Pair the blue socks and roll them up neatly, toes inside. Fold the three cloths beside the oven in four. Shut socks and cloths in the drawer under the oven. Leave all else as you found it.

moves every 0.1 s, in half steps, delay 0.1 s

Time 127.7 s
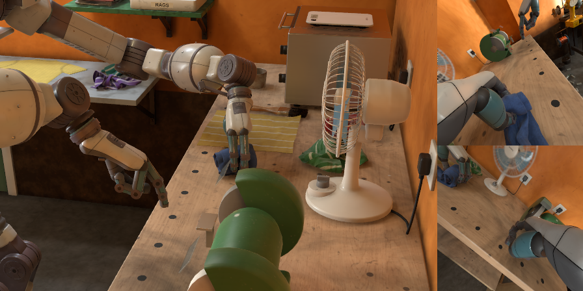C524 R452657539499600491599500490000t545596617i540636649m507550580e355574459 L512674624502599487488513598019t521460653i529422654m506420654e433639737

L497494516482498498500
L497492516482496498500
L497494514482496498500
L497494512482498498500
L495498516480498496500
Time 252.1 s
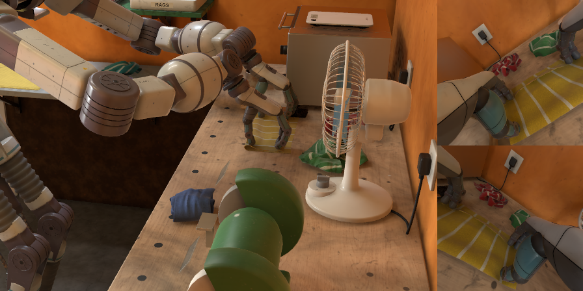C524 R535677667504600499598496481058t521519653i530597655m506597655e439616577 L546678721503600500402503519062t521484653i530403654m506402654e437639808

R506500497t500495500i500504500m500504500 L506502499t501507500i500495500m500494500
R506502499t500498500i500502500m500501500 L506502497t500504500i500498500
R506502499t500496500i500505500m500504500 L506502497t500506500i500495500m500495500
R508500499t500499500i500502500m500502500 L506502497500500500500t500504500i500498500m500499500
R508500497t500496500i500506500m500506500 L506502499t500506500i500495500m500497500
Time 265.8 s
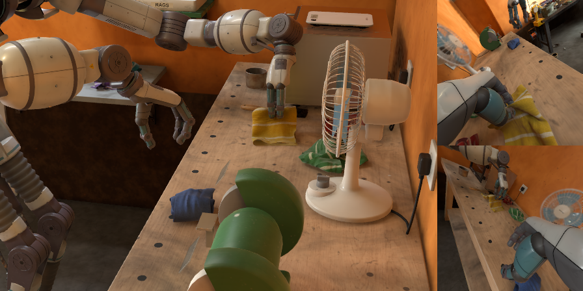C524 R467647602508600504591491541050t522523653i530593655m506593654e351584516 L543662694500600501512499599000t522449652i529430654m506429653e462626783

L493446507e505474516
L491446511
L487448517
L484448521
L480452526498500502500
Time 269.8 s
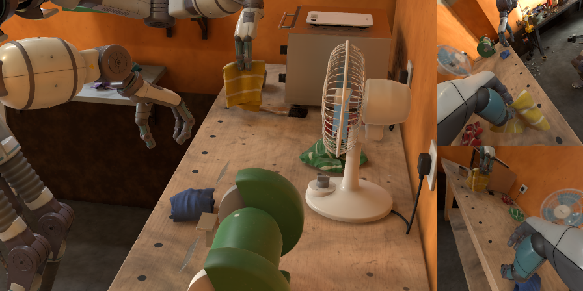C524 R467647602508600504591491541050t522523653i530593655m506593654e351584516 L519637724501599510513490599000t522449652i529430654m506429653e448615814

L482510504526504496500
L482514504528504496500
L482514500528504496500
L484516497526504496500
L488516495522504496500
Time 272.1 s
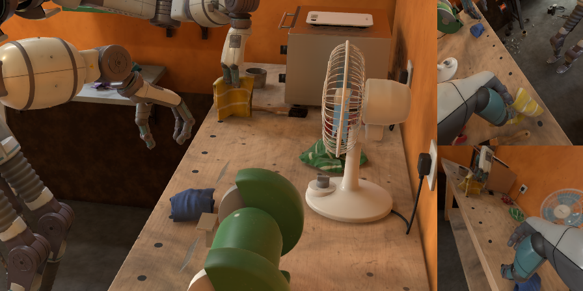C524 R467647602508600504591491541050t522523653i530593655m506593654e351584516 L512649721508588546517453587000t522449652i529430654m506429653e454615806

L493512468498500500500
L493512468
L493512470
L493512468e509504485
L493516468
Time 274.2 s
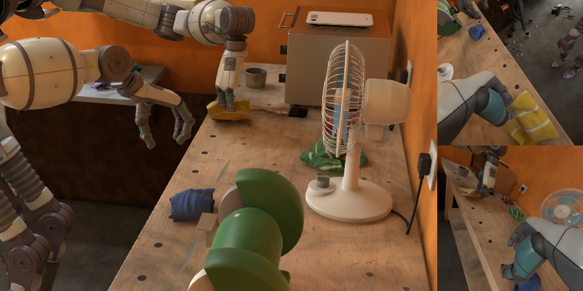C524 R467647602508600504591491541050t522523653i530593655m506593654e351584516 L508661700508589544517455588000t522449652i529430654m506429653e459623792

L496524476
L496526478
L496526480
L496526482498500498500
L496526482
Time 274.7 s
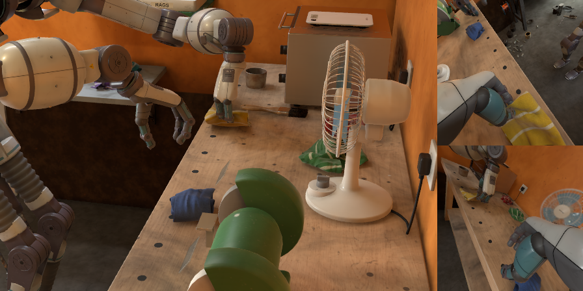C524 R467647602508600504591491541050t522523653i530593655m506593654e351584516 L506668694508590544517456588000t522449652i529430654m506429653e459627788

L497524484
L497522486
L497518488
L497516490
hold
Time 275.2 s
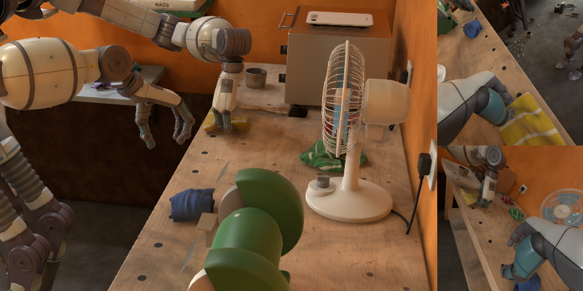C524 R467647602508600504591491541050t522523653i530593655m506593654e351584516 L506674690509590543517456588000t522449652i529430654m506429653e458630786

hold
hold
hold
hold
L500502500500500502500t500497499i500504499m500501500
Lt499504501i500499500m500499501
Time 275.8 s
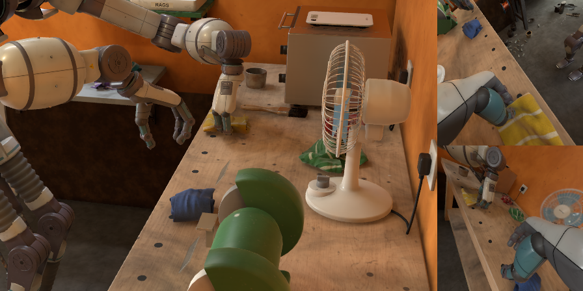C524 R467647602508600504591491541050t522523653i530593655m506593654e351584516 L506675690508590543517456588000t522449652i530430654m506429653e458630786

L500500496496500500500t499509502i500496501m500497502
L499500494492500501500m500498501
L499502494490500503500t500508501i500495501m500496501
L497502492492500503500t500502500i500499500m500499500
L499500492492500501500t500504500i500497500m500496500
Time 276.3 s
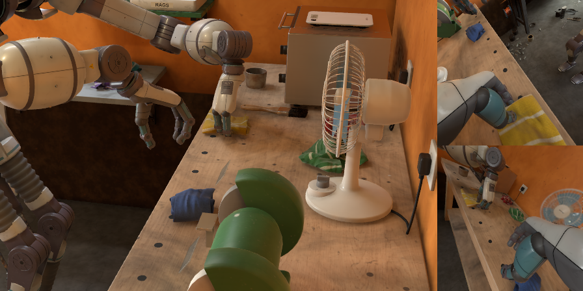C524 R467647602508600504591491541050t522523653i530593655m506593654e351584516 L505675687507593537518462591014t521459653i530425655m506425655e457632786

L499500492492500501500t500501500i500499500m500499500
L499498494492500501500t500504500i500496500m500496500
L497498494492500501500t500501500i500499500m500499500
L497496494492500503500t500504500i500496500m500496500
L497496494492500503500t500501500i500499500m500499500
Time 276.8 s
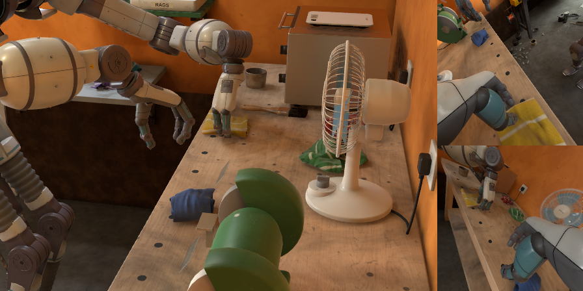C524 R467647602508600504591491541050t522523653i530593655m506593654e351584516 L505674685505595530518470594023t521463653i530421655m506420655e455633788

L499494494492500501500t500504500i500496500m500496500
L499494494494500501500t500504500i500496500m500496500
L500486496494500501500t500504500
L500476500494500503500
L502466502492500503500
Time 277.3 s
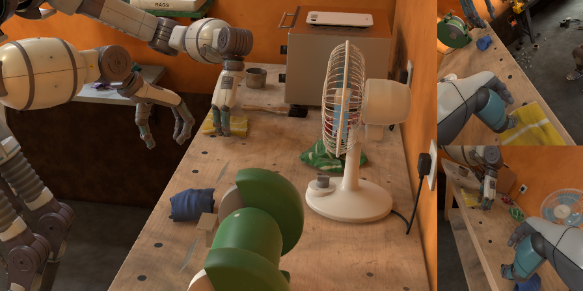C524 R467647602508600504591491541050t522523653i530593655m506593654e351584516 L505671684505597525518475595031t521468653i530417655m506416655e455633789

L504460500490500501500e503484512
L508454499488500501500
L512452499488500503500
L514456495488500503500
L515460493490500503500
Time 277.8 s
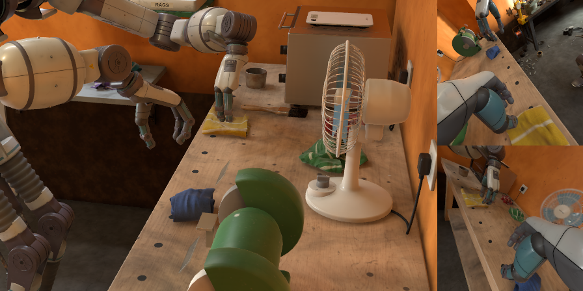C524 R467647602508600504591491541050t522523653i530593655m506593654e351584516 L507659683503599514519485597031t521468653i530416655m506416655e456630791

L513468493492500503500
L512476495494500501500
L508488497496500500500
hold
hold
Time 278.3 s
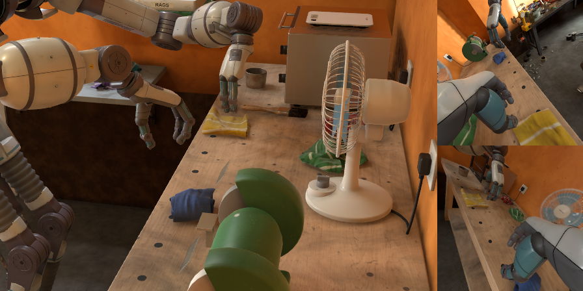C524 R467647602508600504591491541050t522523653i530593655m506593654e351584516 L509654682502600509519491598031t521468653i530416655m506416655e457629790

hold
L510498499500496500500t500501500i500499500m500499500
L520496498500492500500
L526494496498488500500i500499500
L530494495498486500500
L536494495500484498500
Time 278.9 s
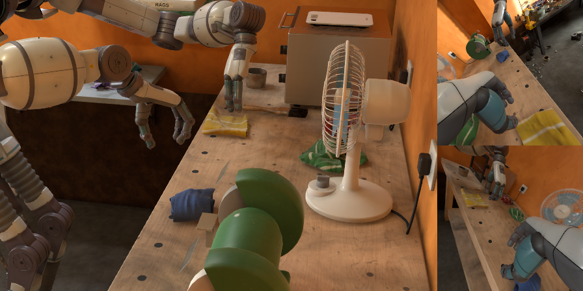C524 R467647602508600504591491541050t522523653i530593655m506593654e351584516 L514653681501600509512491599033t521469653i530415655m506415655e458628788

L540494493500482498500
L543494490498482498500
L545494490498480498500
L549494492498478498500
L551494490498478498500
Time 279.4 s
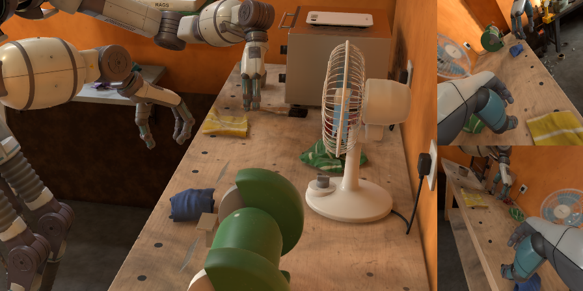C524 R467647602508600504591491541050t522523653i530593655m506593654e351584516 L525651679500600508494492600033t521469653i530415655m506415655e461627784

L555494487498476498500
L557496487498474498500
L557498485498474498500
L557498483498474498500e514490477
L559500485498474496500e514488477
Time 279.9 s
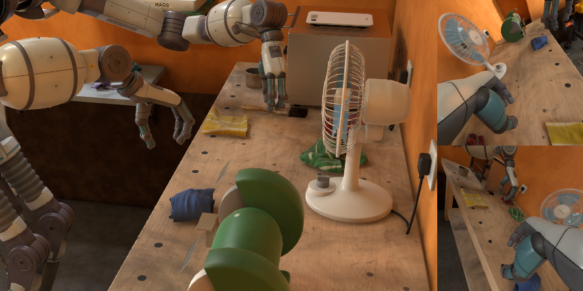C524 R467647602508600504591491541050t522523653i530593655m506593654e351584516 L540650675498600506471494596033t521469653i530415655m506415655e465625777

L559502485498474496500
L557504483498474498500
L557506483498474498500
L555508481498476496500
L551510484498478496500
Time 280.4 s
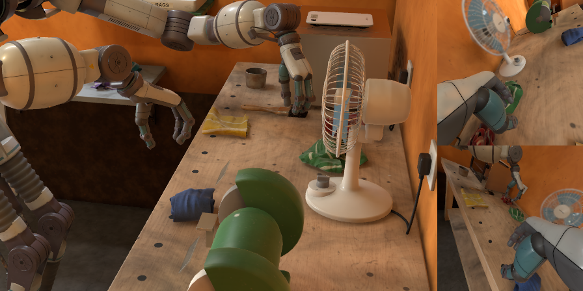C524 R467647602508600504591491541050t522523653i530593655m506593654e351584516 L556651671498600503449496586033t521469653i530415655m506415655e468623768

L547512484498478496500
L543514484498478498500
L539518485500480498500
L535520487500482496500
L527520488498484496500
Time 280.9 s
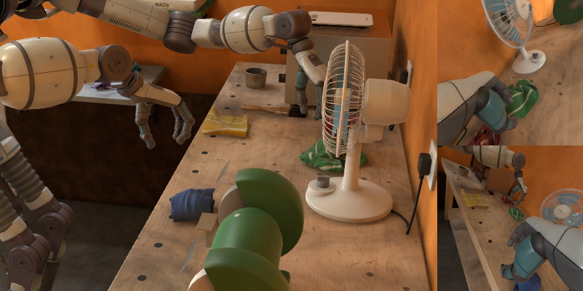C524 R467647602508600504591491541050t522523653i530593655m506593654e351584516 L568655667498600502433498574033t521469653i530415655m506415655e470623759

L523522490498486498500
L517522492500488498500
L511518493500490498500
L506510496
L502504500
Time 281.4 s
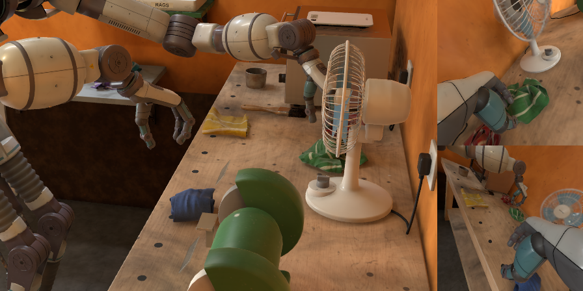C524 R467647602508600504591491541050t522523653i530593655m506593654e351584516 L573660664499600500425499566033t521469653i530415655m506415655e470624755

hold
hold
L500506498
L502512496
L504518496
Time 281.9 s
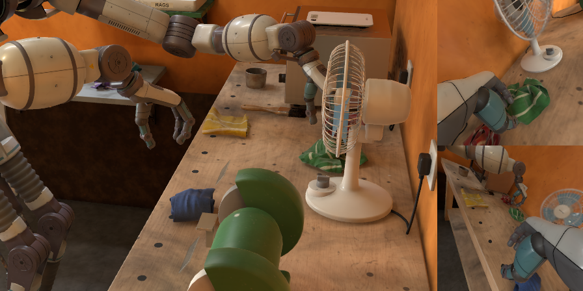C524 R467647602508600504591491541050t522523653i530593655m506593654e351584516 L573661664499600500425499566033t521469653i530415655m506415655e470625755

L506520496
L505526494e501500492
L505528494
L506530496
L504532496
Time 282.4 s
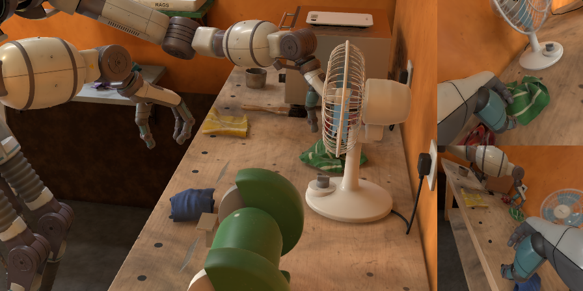C524 R467647602508600504591491541050t522523653i530593655m506593654e351584516 L575668663499600500425499566033t521469653i530415655m506415655e470626752

L504530498
L502528500
L502528498
L500526498
L500520500
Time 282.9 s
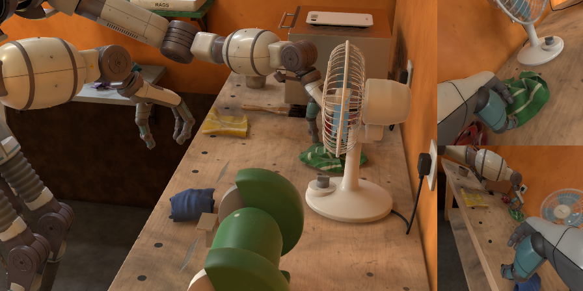C524 R467647602508600504591491541050t522523653i530593655m506593654e351584516 L576676662499600500425499566033t521469653i530415655m506415655e469629750

L500514500
L500508500
Lm500499500
hold
Li500499500
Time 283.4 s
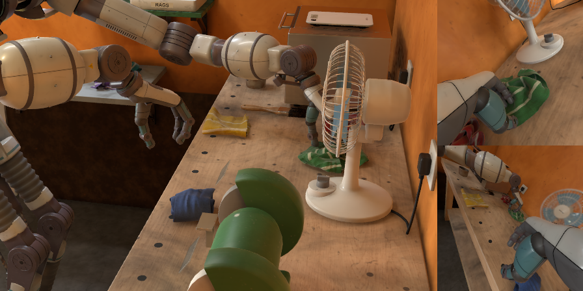C524 R467647602508600504591491541050t522523653i530593655m506593654e351584516 L576678662500600500425500566033t521469653i530416655m506416654e468630750

Lt501498500i500501500m500501500
Lt501496499i500502500
Lt501492498i500504499m500502499
L498508502t501491498i500506499m500503499
hold
L496506504
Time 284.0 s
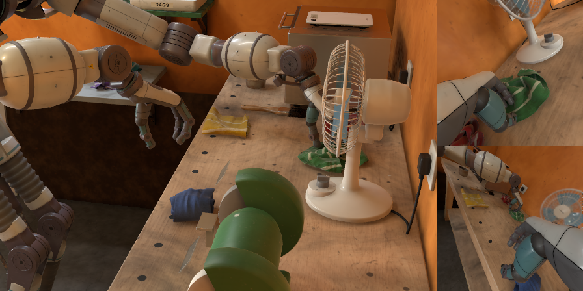C524 R467647602508600504591491541050t522523653i530593655m506593654e351584516 L576678662500600500425500566019t522459651i530421654m506419653e468630751

Lt500498500i500503500
L498506504t500498500m500501500
L498506504t500498500
Lt500498499i500503499m500502500
L498506504
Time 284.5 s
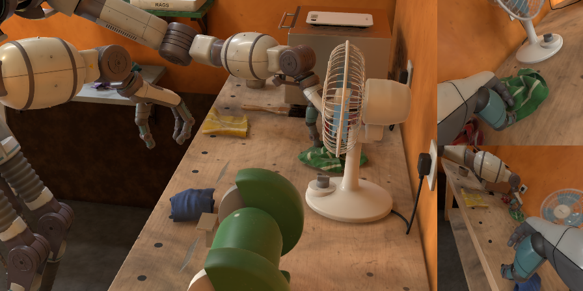C524 R467647602508600504591491541050t522523653i530593655m506593654e351584516 L575678663500600500425500566014t523456651i530423653m506421653e468630751

Lt499498500
L496504504
hold
Lt500499500i500502500m500501500
L498504502
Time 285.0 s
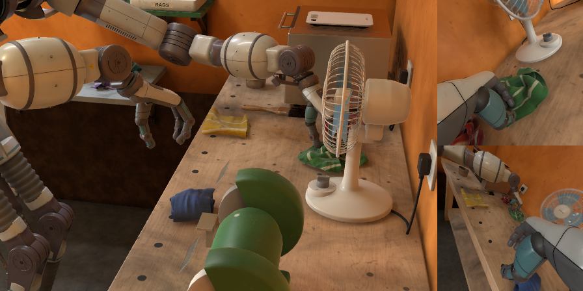C524 R467647602508600504591491541050t522523653i530593655m506593654e351584516 L574678663500600500425500566011t522455651i529425653m506422653e468630752

Lt500499500m500502500
hold
Lt500499500i500501500
L498504502t500498500m500501500
Li500502500
hold
Li500502500m500501500
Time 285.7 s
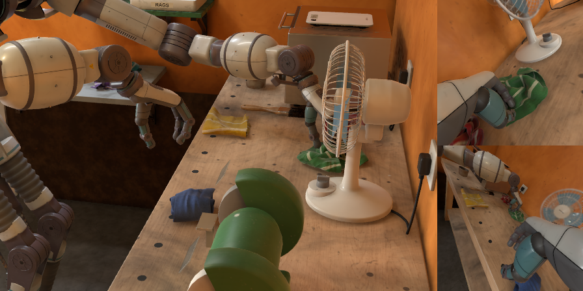C524 R467647602508600504591491541050t522523653i530593655m506593654e351584516 L574678663500600500425500566005t522452651i529428653m506425653e468631752

Lt500499500
Lm500501501
L500504502t500497499i500502500m500502500
L500498502t500496499i500503500
L500488502m500502500
L498478502i500502499m500502500
L496472502t500497499i500503499m500502500
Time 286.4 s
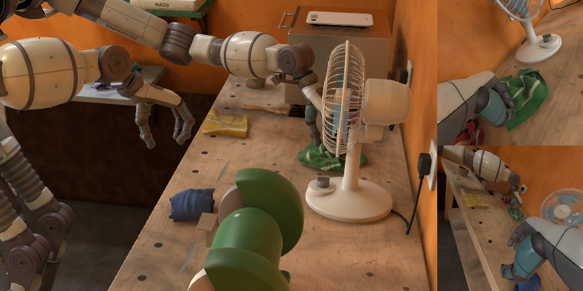C524 R467647602508600504591491541050t522523653i530593655m506593654e351584516 L574676663500600500425500566000t522449650i529431653m506428653e468630753

L494468504
L492464505m500501500
L490462505
L488464505m500501500
L487466507i500503499
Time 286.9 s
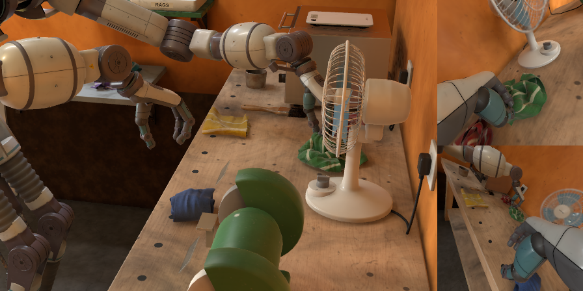C524 R467647602508600504591491541050t522523653i530593655m506593654e351584516 L572666665500600500425500566000t522448650i529431653m506430653e468628756

L485468507e504488522
L485470507
L487474507
L488480505
L490486503t500497499
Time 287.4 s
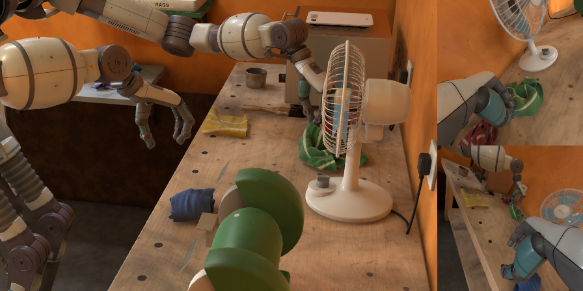C524 R467647602508600504591491541050t522523653i530593655m506593654e351584516 L568658667500600500425500566000t522449650i530431653m506430653e469626762

L494492503500500502500
hold
hold
hold
hold
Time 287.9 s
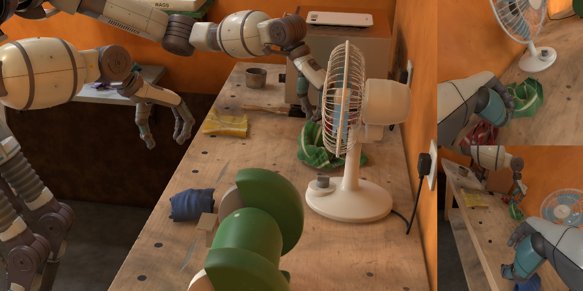C524 R467647602508600504591491541050t522523653i530593655m506593654e351584516 L567657667499600500425499566000t522448650i530431653m506430653e469625762

hold
hold
hold
hold
hold
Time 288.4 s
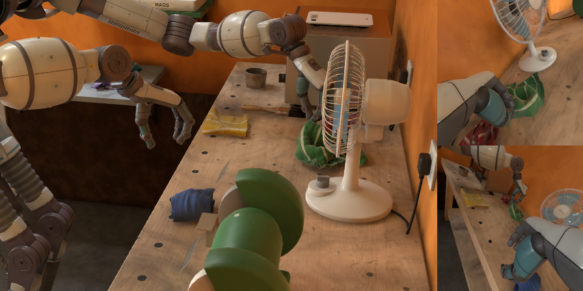C524 R467647602508600504591491541050t522523653i530593655m506593654e351584516 L567657667499600500425499566000t522448650i530431653m506430653e469625762

hold
L490500501
L480498502
L474498502
L470496503
L464498503
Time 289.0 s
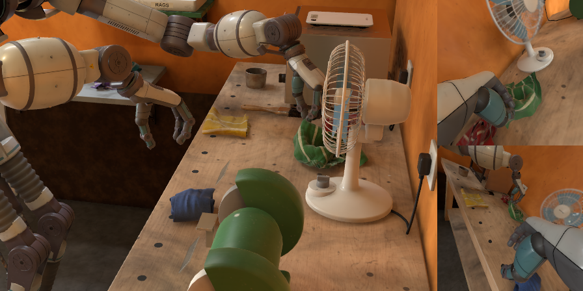C524 R467647602508600504591491541050t522523653i530593655m506593654e351584516 L561657667499600500425499566000t522448650i530431653m506430653e467627766

L460496503
L456498504
L454496504
L450496504
L448496504
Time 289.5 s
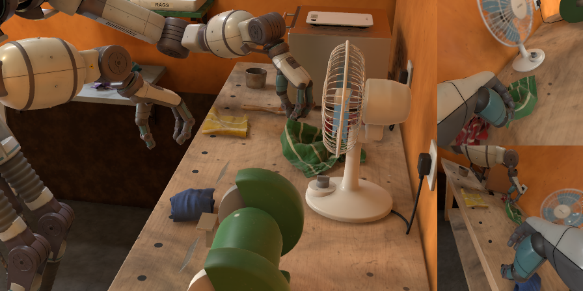C524 R467647602508600504591491541050t522523653i530593655m506593654e351584516 L550656668500600500425499566000t522448650i530431653m506430653e463631773

L446498503e485508531
L444496501e484506529
L442496503e482508528
L442498501498500500500e482512526
L442498501
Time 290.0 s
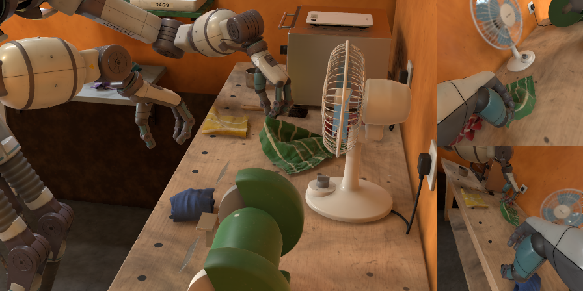C524 R467647602508600504591491541050t522523653i530593655m506593654e351584516 L534655669500600500424500565000t522448650i530431653m506430653e458633780

L442498501500500502500
L446496501
L448496500
L448498500
L452498500
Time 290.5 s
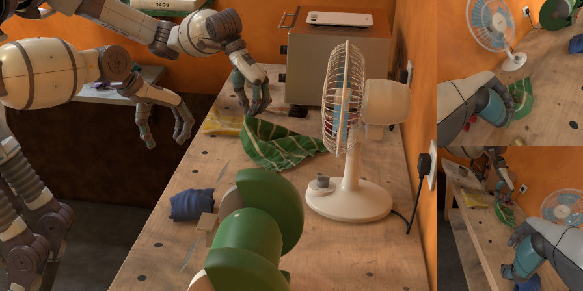C524 R467647602508600504591491541050t522523653i530593655m506593654e351584516 L519654669500600500424500565000t522448650i530431653m506430653e454636786

L456498500
L458498500
L464500499
L468500499
L472498500
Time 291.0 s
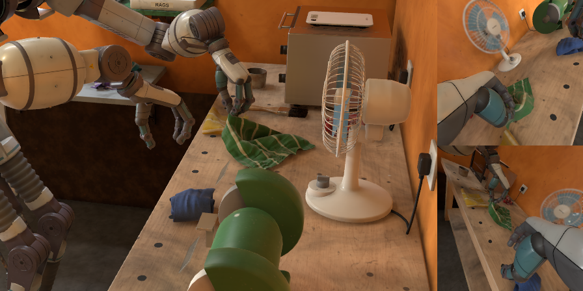C524 R467647602508600504591491541050t522523653i530593655m506593654e351584516 L509654669500600500424500565000t522448650i530431653m506430653e452638788

L478498500e497498508
L488500499e501496506
hold
hold
hold
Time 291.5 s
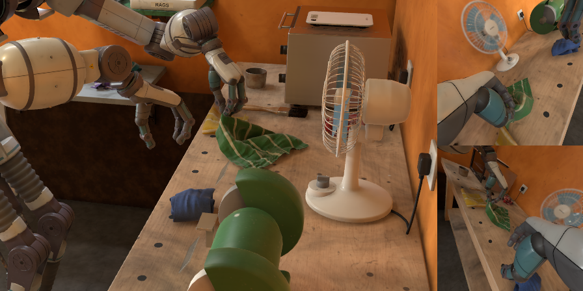C524 R467647602508600504591491541050t522523653i530593655m506593654e351584516 L506654669500600500424500565000t522448650i530431653m506430653e451638789

hold
hold
L500498500
hold
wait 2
R508500503498498500500t500503500i500497500m500497500
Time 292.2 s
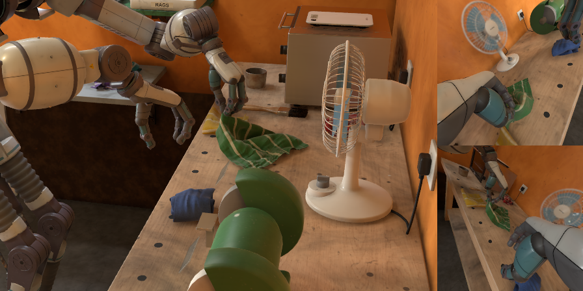C524 R467647602508600504591491541050t522523653i530593655m506593654e351584516 L506654669500600500424500565000t522448650i530431653m506430653e452638789

R517500509498496500500t500505500i500495500m500495500
R523502514500496500500i500495500m500495500
R527502516500496502500t500499500i501500500m501500500
R531502515500494502500t500503500i500498500m500499500
R534502517500492500500t499500500i500499500m500498500
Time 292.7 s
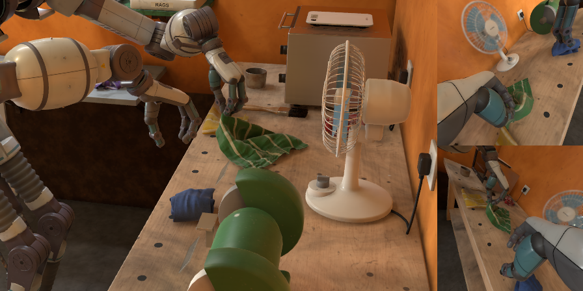C524 R474648606507600504589492545042t522527653i530589655m506589654e360586517 L506654669500600500424500565000t522448650i530431653m506430653e452638789

R536502521498492500500i500499500m500499500
R538502523498492500500t500505499i500497499m500498499
R542504523498492502500t500501500i500499500m500499500e553504512 L500500500
R544506524500492502500t500502500i500499500
R546506526500492500500t500505500i500497500m500498500
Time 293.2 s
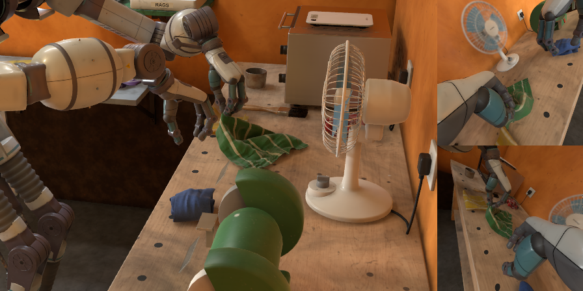C524 R484648612505600503585494552036t521529653i530586654m506586654e374589520 L505654669500600500424500565000t522448650i530431653m506430653e452638789

R547508528498490500500t500499500i500501500m500501500
R551508528498490500500t500498500m500501500
R553510530498490502500
R551512530498490502500
R551514530500490500500e557506527
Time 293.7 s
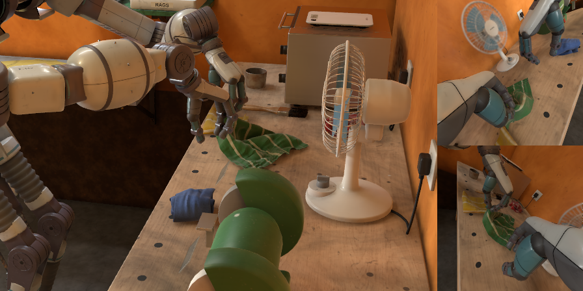C524 R498651620503600502580497560037t521529653i530587654m506587654e391592527 L505654669500600500424500565000t522448650i530431653m506430653e452638789

R551516528500490500500
R551518528498490500500
R549522528498490502500
R547524528498490502500
R542528527498490500500
